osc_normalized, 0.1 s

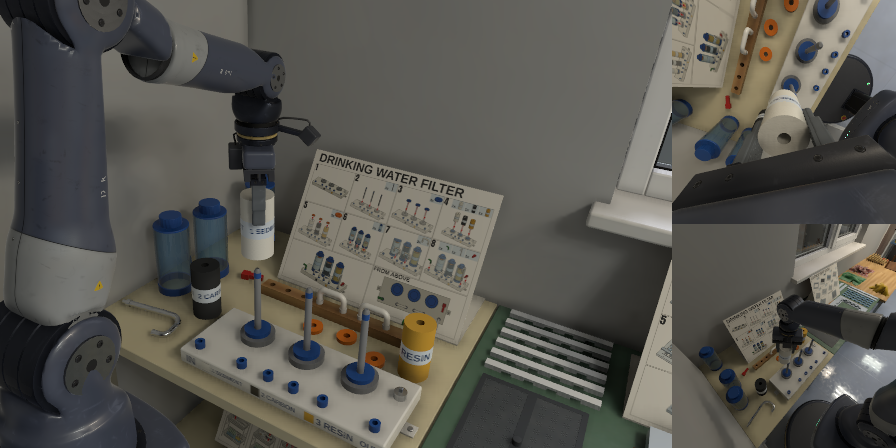R 459 22 277, 0 0 -100, -76 -65 0, 54. Base. Camera -217 -490 686, 79 42 -45, 50 -87 6

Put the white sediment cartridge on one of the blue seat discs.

[-0.028, -0.017, -0.023, 0.000, 0.000, 0.000, 0.19, 0.000, 0.000, 0.000]
